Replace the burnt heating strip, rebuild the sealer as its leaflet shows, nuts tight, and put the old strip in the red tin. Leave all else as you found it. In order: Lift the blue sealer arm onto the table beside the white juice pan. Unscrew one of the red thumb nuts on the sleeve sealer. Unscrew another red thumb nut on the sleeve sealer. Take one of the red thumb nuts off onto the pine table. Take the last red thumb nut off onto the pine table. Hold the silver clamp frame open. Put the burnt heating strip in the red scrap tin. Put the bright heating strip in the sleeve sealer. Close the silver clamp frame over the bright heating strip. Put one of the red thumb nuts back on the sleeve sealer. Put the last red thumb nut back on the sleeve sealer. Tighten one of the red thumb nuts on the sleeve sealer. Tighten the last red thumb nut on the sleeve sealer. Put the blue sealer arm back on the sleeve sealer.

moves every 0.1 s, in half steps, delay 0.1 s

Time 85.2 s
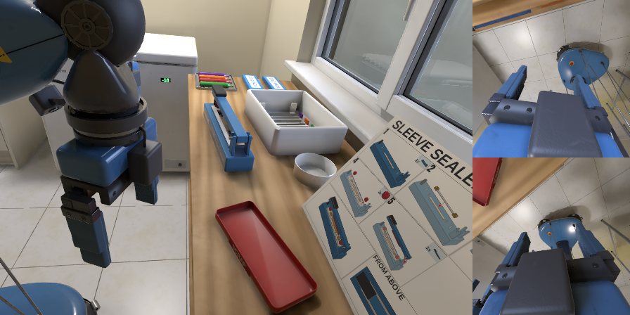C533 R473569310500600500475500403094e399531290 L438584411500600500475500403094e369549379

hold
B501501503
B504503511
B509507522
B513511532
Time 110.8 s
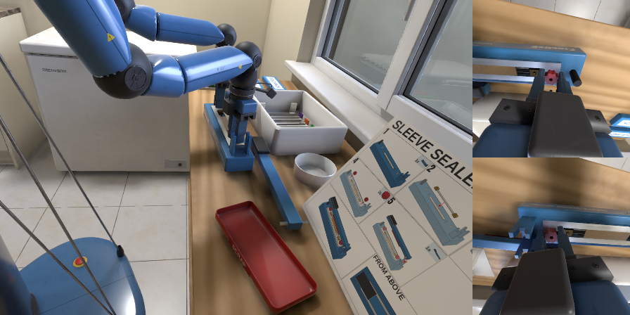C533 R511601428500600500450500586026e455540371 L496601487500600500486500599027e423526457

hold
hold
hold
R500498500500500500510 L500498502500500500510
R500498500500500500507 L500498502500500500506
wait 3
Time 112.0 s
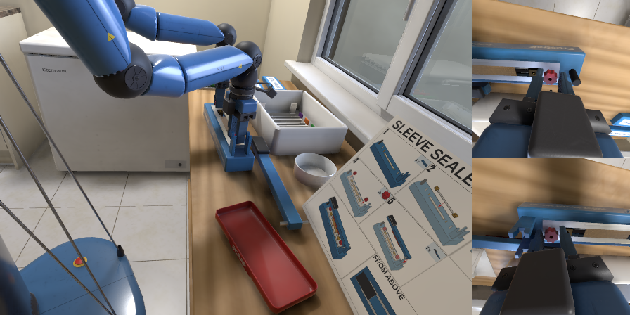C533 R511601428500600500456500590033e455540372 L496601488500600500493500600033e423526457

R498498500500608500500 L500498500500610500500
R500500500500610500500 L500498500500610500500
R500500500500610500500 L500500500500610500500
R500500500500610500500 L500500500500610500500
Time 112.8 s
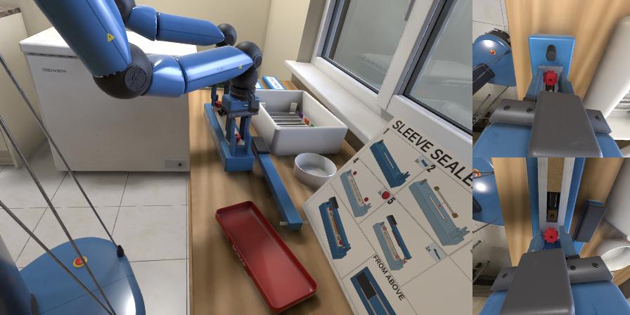C533 R511601428500600500592500539033e455540371 L496601487500600500600500500033e424526457

R500498500500610500500 L500498500500610500500
R500498500500608500500 L500498500500608500500
R500500500500610500500 L500500500500610500500
R500500500500610500500 L500500500500610500500
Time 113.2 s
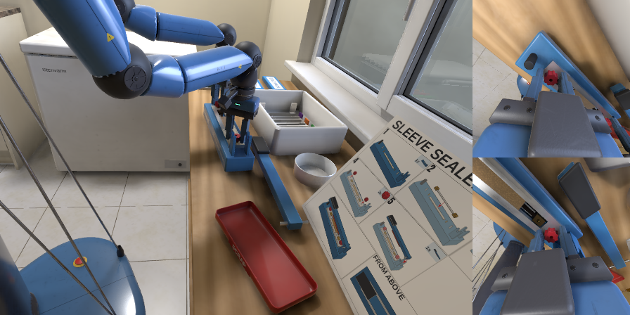C533 R511601428500600500591500458033e455540371 L496601487500600500568500426033e424526457

R500500500500610500500 L498500500500610500500
R498500500500610500500 L498500500500610500500
R498500500500610500500 L500500500500610500500
R500498500500610500500 L500498500500610500500
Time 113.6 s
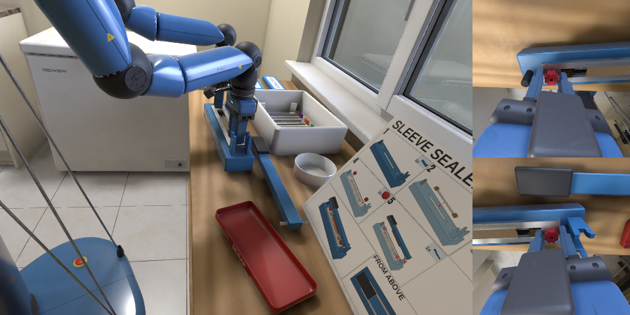C533 R511601428500600500529500404033e455540371 L496601488500600500490500400033e423526457

R500498500500610500500 L500498500500610500500
R500500500500610500500 L500500500500610500500
R500500500500610498500 L500500498500610498500
R500500500500608498500 L500500498500610498500
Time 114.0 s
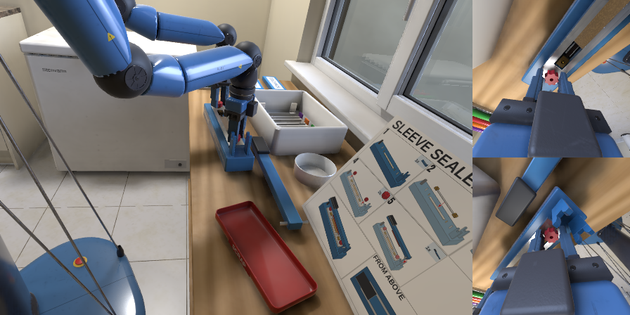C533 R511601428500600499448499414033e455540372 L496601488500600500420499441033e424525457

R498500500502610500500 L498500500500610500500
R500500500502586500500 L500498500500584500500
R500500500500540500500 L500498500500540500500
hold
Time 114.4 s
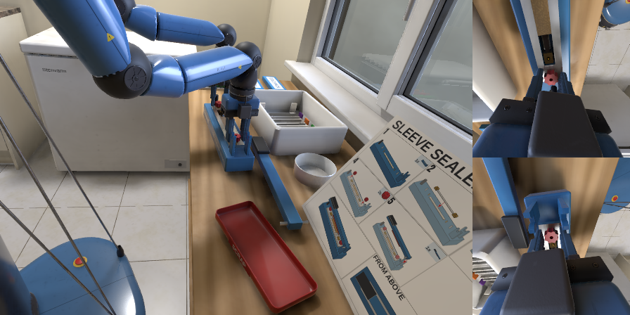C533 R511601428500600500403500474033e455540371 L496601487500600500401500512033e424525457

R500498500500500500500
R500498500500500500467 L500500500500500500467
hold
hold
hold
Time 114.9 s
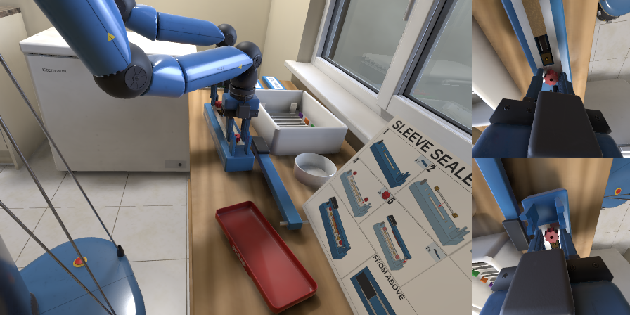C533 R511601428500600500402500478031e455540372 L496601487500600499401500517033e424525457

hold
hold
R500500500500474500500 L500498500500474498500
R500500500500430500500 L500498500500430500500
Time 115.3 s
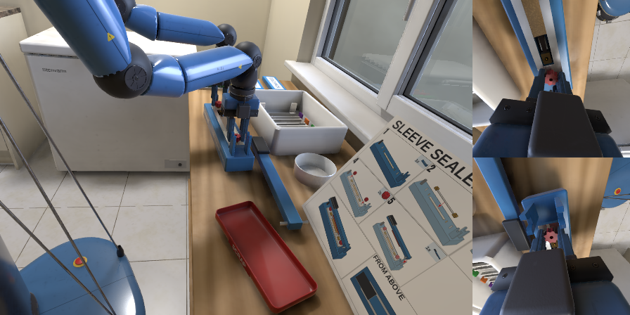C533 R511601428500600500402500478027e455540372 L496601487500600500401500517027e424525457

R500500500500400500500 L500498500500400500500
R500500500500392500500 L500498500500392500500
R500498500500390500500 L502498500500390500500
R500498500500390500500 L502498500500390500500
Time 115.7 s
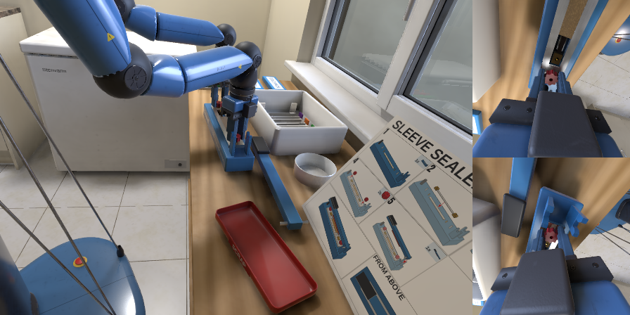C533 R511601428500600500436500423027e455540372 L495601487500600500412500453027e423526457

R500498500500390500500 L502498500500390500500
R500498500500390500500 L502498500500390500500
R500498500500390500500 L502498500500390500500
R500498500500390500500 L502498500500390500500
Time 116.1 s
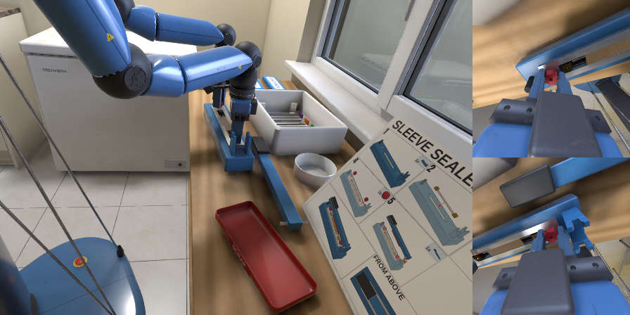C533 R511601428500600500514500401027e455540371 L495601487500600500475500403027e423526457

R500498500500390500500 L502498500500390500500
R500498500500390500500 L502498500500390500500
R500498500500390500500 L501498502500390500500
R500498500500390500500 L501498502498390500500
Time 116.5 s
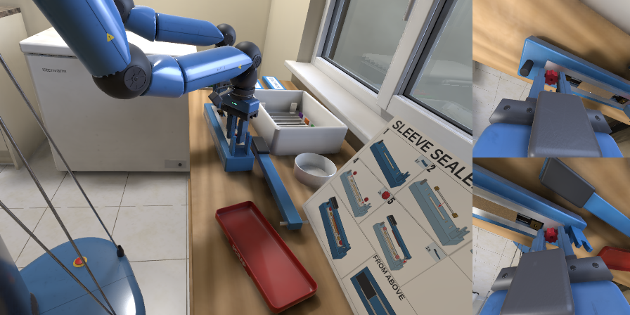C533 R511601428500600500583500445027e455540371 L495601487500600500556500417027e423526457

R500498500500390500500 L501498502498390500500
R500498500500390500500 L501498502500390500500
R500498500500390500500 L501498502500390500500
R500498500498390500500 L501498502500390500500
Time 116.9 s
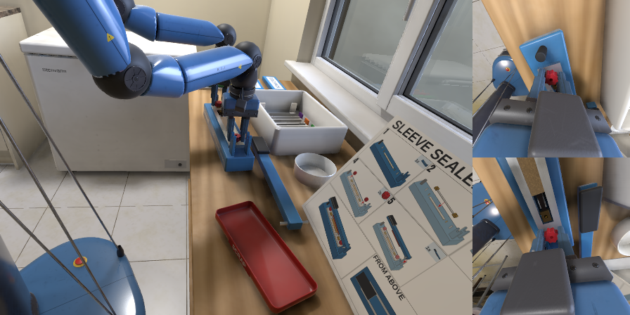C533 R511601428500600500597500525027e455540371 L495601487500600500599500485027e423526457

R500498500500390500500 L501498502500390500500
R500498500500390500500 L501496502500390500500
R500498500500390500500 L500496502500390500500
R500498500500390500500 L500496502500390500500
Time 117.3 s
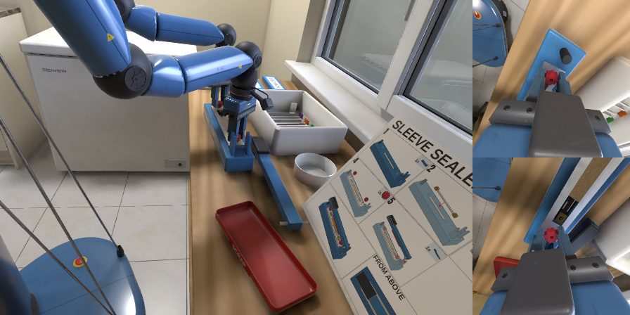C533 R511601428500600500547500588027e455540371 L496601487500600500577500564027e423526457

R500498500500390500500 L500496502500390500500
R500498500500390500500 L500496502500390500500
R500496500500416500500 L500496502500414500500
R500498500500460500500 L500496502500458500500
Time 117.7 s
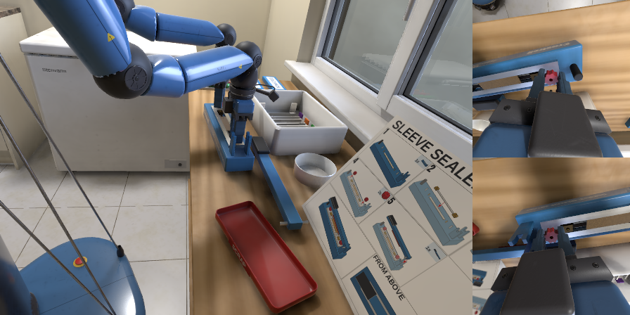C533 R511601428500600500466500594027e455540371 L496601487500600500505500600027e423526457

hold
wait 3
R500498500500500500510 L500496500500502500510
R500498500500500500506 L500496500500502500506
hold
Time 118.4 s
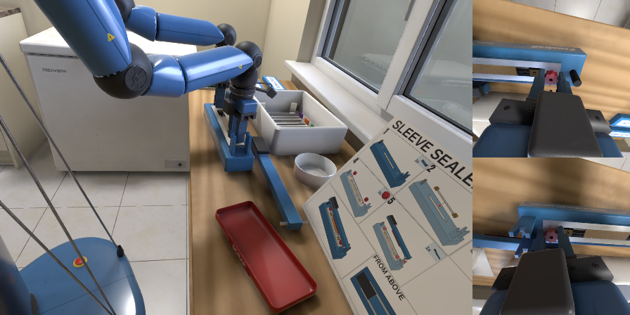C533 R511601428500600500450500586027e455540371 L496601487500600500486500599027e423526457

hold
hold
hold
R498498500500524500500 L498502500500524500500
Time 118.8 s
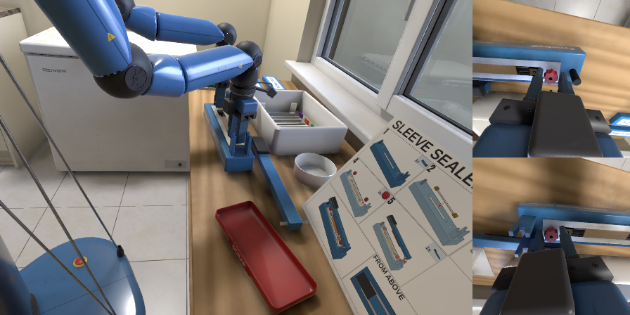C533 R511601428500600500450500586033e455540372 L496600488500600500487500599033e423526457

R498498500500568500500 L498502500500568500500
R498500500500600500500 L498500500500600500500
R500500500500610500500 L500498500500610500500
R500500500500610500500 L500500500500610500500
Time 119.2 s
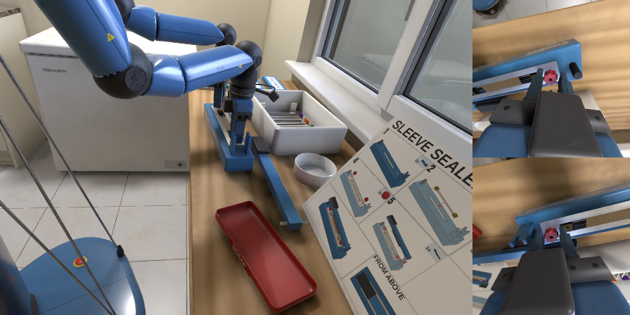C533 R511600428500600500492500600033e455540371 L496601487500600500530500595033e423526457

R500500498500610500500 L500500500500610500500
R500500498500610500500 L500500500500610500500
R500500500500610500500 L500498500500610500500
R500498500500610500500 L498498500500610500500
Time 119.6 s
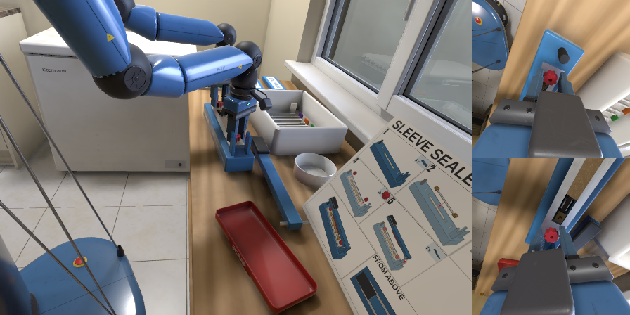C533 R511601428500600500569500573033e455540371 L496601488500600500591500541033e423526457

R498498500500610500500 L498500500500610500500
R498500500500610500500 L500500500500610500500
R500500500500610500500 L500500500500610500500
R500500500500610500500 L500500498500610500500
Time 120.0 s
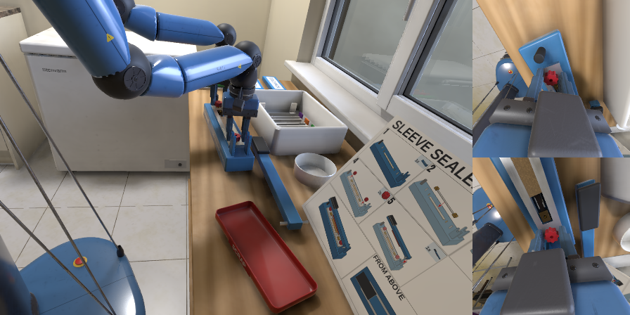C533 R511601428500600500600500498033e455540371 L496601488500600500592500460033e423526457

R500500500500608500500 L500500498500608500500
R500500500500610500500 L500498500500610500500
R500498500500610500500 L500498500500610500500
R498498500500610500500 L500500500500610498500
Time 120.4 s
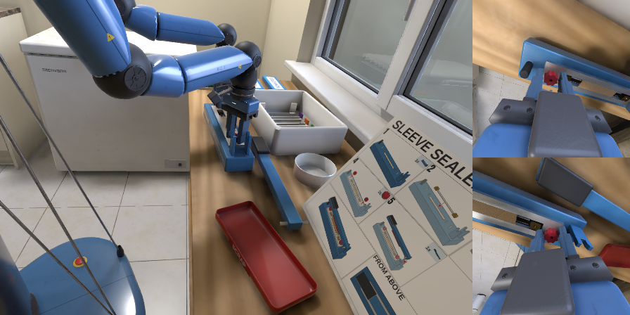C533 R511601428500600500565500424033e455540371 L496601487500600500532500405033e424525457

R500500500500610500500 L498500500500610498500
R500500500502610500500 L498500500500610500500
R500500500502610500500 L500500500500610500500
R498500500500610500500 L500498500500610500500
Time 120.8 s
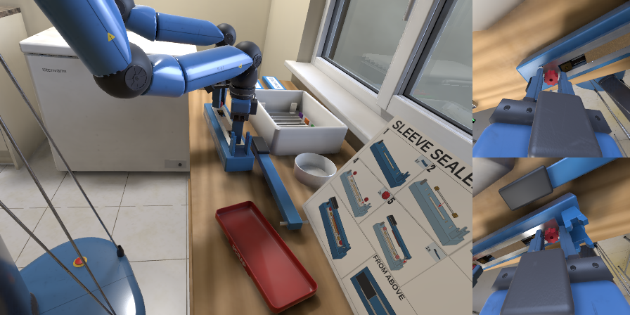C533 R511601428500600500488500401033e455540371 L496601487500600499451500413033e423526457

R500500500500610500500 L500498500500610500500
R500498500500610500500 L500500500500610498500
R500498500500610500500 L500500500500610498500
R500500500500584500500 L500500500500584500500
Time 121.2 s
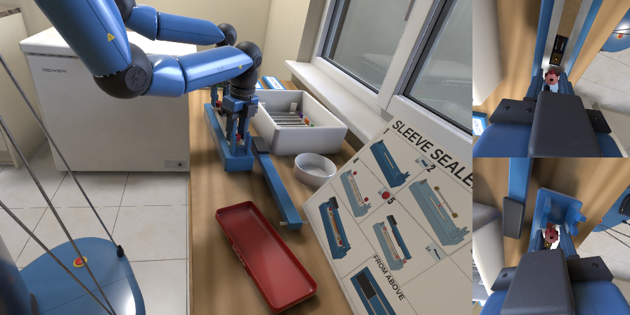C533 R511601428500600500418500443033e455540371 L496601487500600499402500478033e424525457

R500500500500540500500 L500498500500540500500
hold
hold
R498500500500500498467 L498500500500500500467
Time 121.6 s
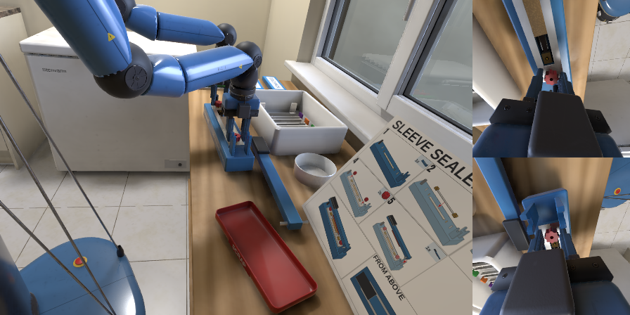C533 R511601428500600500402500478033e455540372 L496601488500600499401500517033e424525457

hold
hold
R500498500
hold
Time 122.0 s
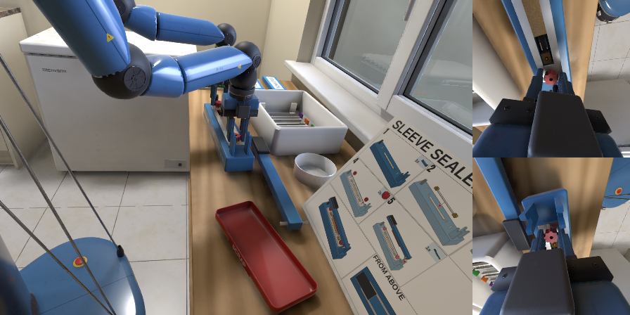C533 R511601428501600500402501478027e455540371 L496601487500600499401500517030e424526457

hold
R500498500500474500500 L500500500500474500500
R500498500500430500500 L500500500500430500500
R500498500500400500500 L500500500500400500500
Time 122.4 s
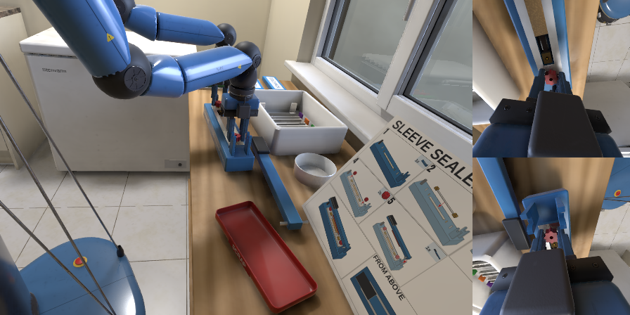C533 R511601428501600500404501470026e455540371 L496601487500600499400500509026e424526457

R500498500500392500500 L500500500500392500500
R500498500500390500500 L500500500500390500500
R500498500498390500500 L502500500500390502500
R500498500498390500500 L502498500500390502500
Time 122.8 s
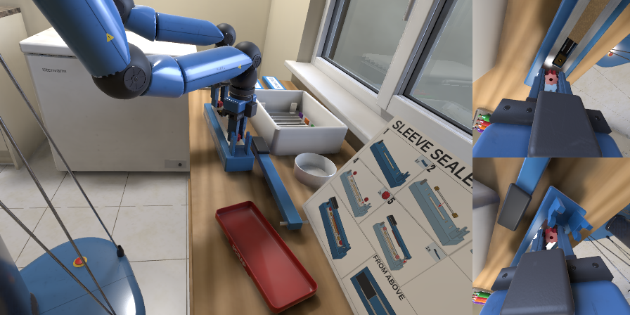C533 R511601428500600500454501411026e455540371 L495601487501600500423500436026e423526457

R500498500500390500500 L502498500500390500500
R500498500498390500500 L502498500500390500500
R500498500498390500500 L502498500500390500500
R500498500500390500500 L502498500500390500500
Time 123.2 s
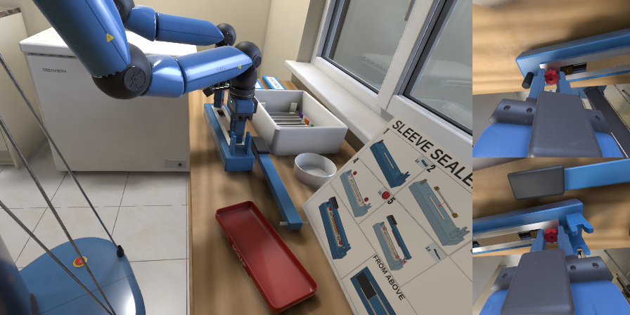C533 R511601428500600500535500406026e455540371 L495601487500600500497500400026e423526457

R500498500498390500500 L502498500500390500500
R500498500498390500500 L501498502500390500500
R500496500500390500500 L501498502500390500500
R500496500500390500500 L501498502500390500500
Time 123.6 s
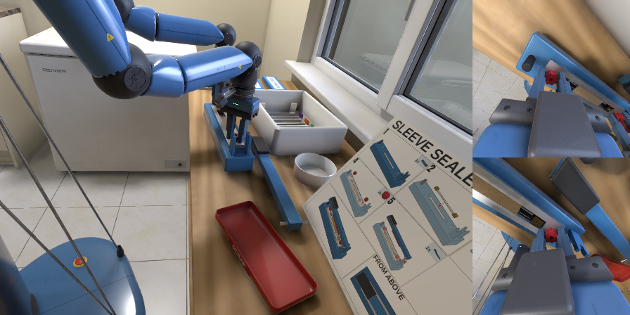C533 R511601428500600500593500463026e455540371 L495601487500600500572500430026e423526457

R500496500498390500500 L501498502500390500500
R500496500498390500500 L501498502500390500500
R500496500500390500500 L501498502500390500500
R500496500500390500500 L501498502498390500500
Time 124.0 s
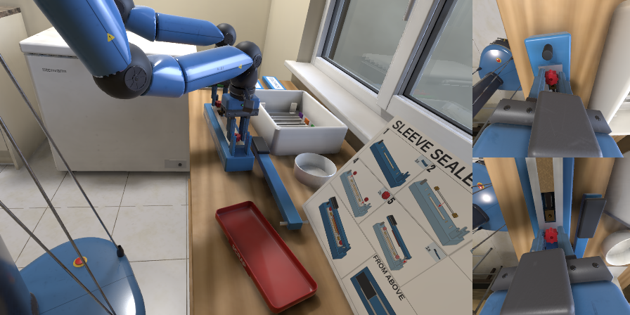C533 R511601428500600500590500544026e455540371 L496601487500600500600500506026e423526457

R500496500500390500500 L500498502498390500500
R500496500500390500500 L500498502500390502500
R500496500500390500500 L500498502500390502500
R500496500500390500500 L500498502500390500500
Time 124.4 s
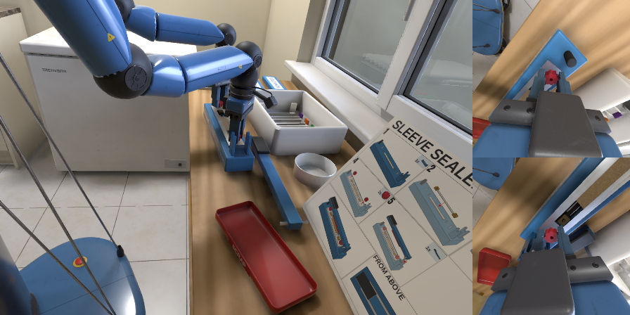C533 R511601428500600500527500596026e455540371 L496601487500600500562500578026e423526457

R500496500500390500500 L500498502500388500500
R500496500500414500500 L500498502498414500500
R500496500500460500500 L500498502500460500500
R500496500500490500500 L500498502500490500500
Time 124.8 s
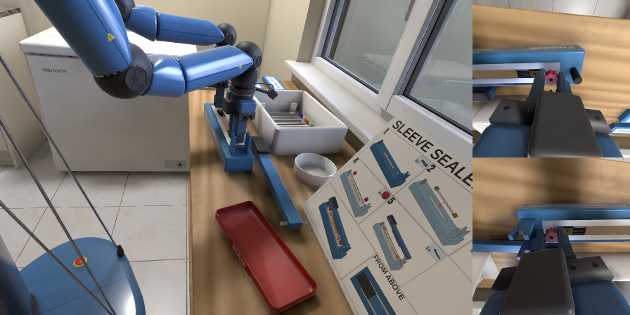C533 R511601428500600500453500588026e455540372 L496600487500600500491500600026e423526457

hold
hold
R500496500500500498510 L500498500500500500510
R500496500500500498507 L500498500500500500507
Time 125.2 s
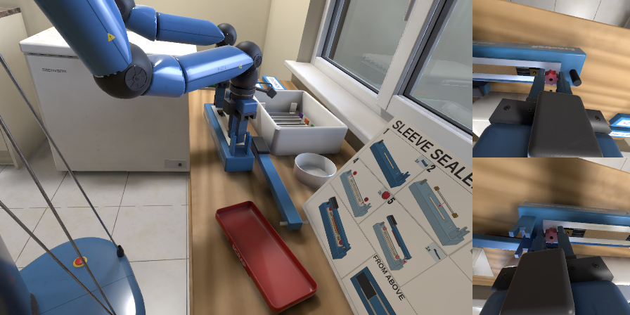C533 R511601428500600500449500586026e455540371 L496600487500600500486500599026e423526457

hold
hold
L498498500
hold
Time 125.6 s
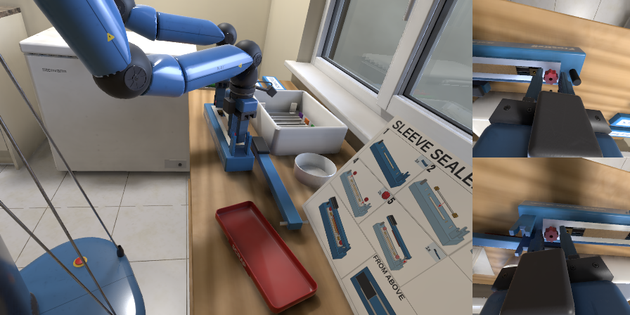C533 R511600428501600500449500586033e455540371 L496600487500600500486500599033e424526457

R498500500500526500500 L500500500500526500500
R498500500500570500500 L500500500500570500500
R499500498500600500500 L500500500500600500500
R500500498500608500500 L498500500500608500500
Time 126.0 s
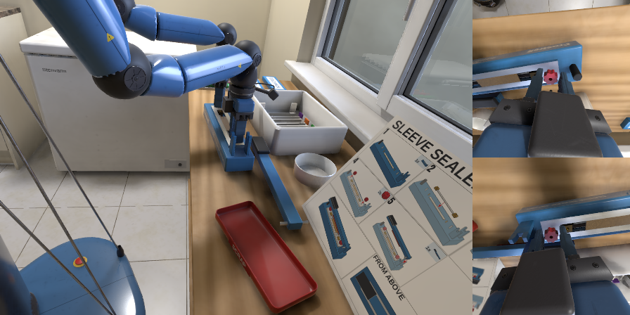C533 R511600428501600500482500598033e455540371 L496600488500600500521500598033e424526457

R500500500500610500500 L498498500500610500500
R500500500500610500500 L500500500500610500500
R500500500500610500500 L500500500500610500500
R500498500500610500500 L500498500500610500500
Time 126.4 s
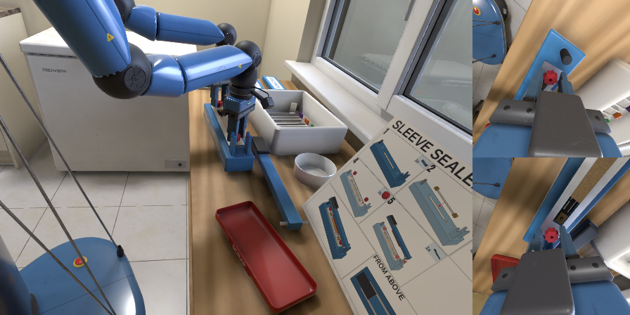C533 R511600428500600500560500580033e455540371 L496600488500600500586500551033e423526457

R500498500500610500500 L500500500500610500500
R500500500500610500500 L500500500500610500500
R498500500500610500500 L498498500500610500500
R498500500502610500500 L498498500500610500500
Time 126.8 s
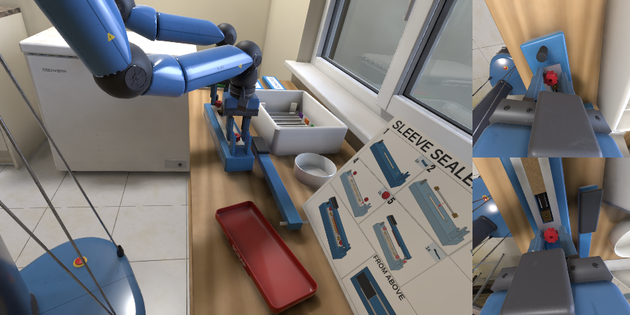C533 R511600428500600499600500508033e455540372 L496600488500600500595500470033e423526457

R500500500500610500500 L500500500500610500500
R500500500500610500500 L500500498500610500500
R500498500500610500500 L500500500500610500500
R500500500500610500500 L500500500500610500500
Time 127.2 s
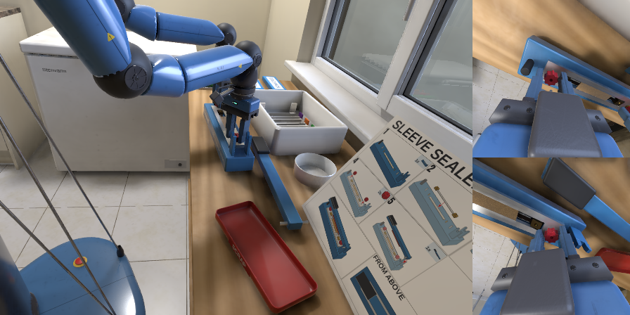C533 R511601428500600500573500432033e455540372 L496600487500600500541500409033e423526457

R500500500500610500500 L500498500500610500500
R498500500500610500500 L500500500500610500500
R498498500500608498500 L500500500500610500500
R500498500500610498500 L498500500500610500500
